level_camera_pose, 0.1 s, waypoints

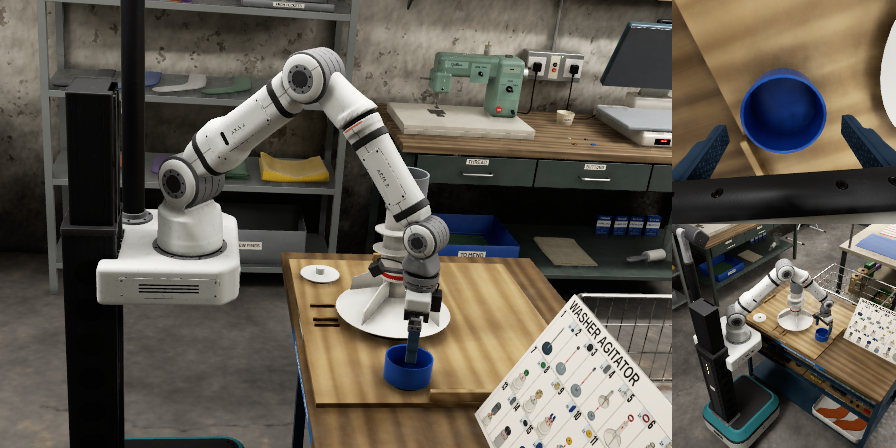R 220 814 1444, 0 100 1, 12 -1 99, 110. Base. Camera 917, 3 37 93, 100 -9 0
R555704611500600501512499599110 B500500500

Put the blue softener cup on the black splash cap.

R555704611500600500512499599110
